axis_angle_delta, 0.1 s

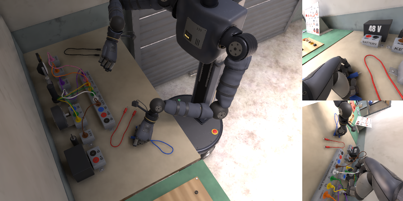R 508 -218 213, 50 -26 -82, 47 88 0, 11, tips 17 28 106, 18 65 107, 7 43 74, -10 40 66, -21 39 59. L 584 96 -2, 29 -33 -90, -76 -65 0, 11, tips 17 -28 106, 18 -66 108, 6 -43 74, -10 -40 66, -22 -39 60. Base. Camera 917 617 1214, -37 -43 -82, -76 65 0

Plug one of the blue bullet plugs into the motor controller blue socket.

right position: 0.0 0.0 0.0; gripper: 1.1; thumb: 0.1 0.1 0.0; middle: 0.0 0.0 0.0; ring: 0.0 0.0 0.0; little: 0.0 0.0 0.0
left position: 0.0 0.0 -0.3; rotation: 0.13 -0.65 -0.75 0.1; gripper: 1.1; thumb: 0.0 0.0 0.0; index: 0.0 -0.1 0.0; middle: 0.0 0.0 0.0; ring: 0.0 0.0 0.0; little: 0.0 0.1 -0.1
base: 0.0 0.0 0.0
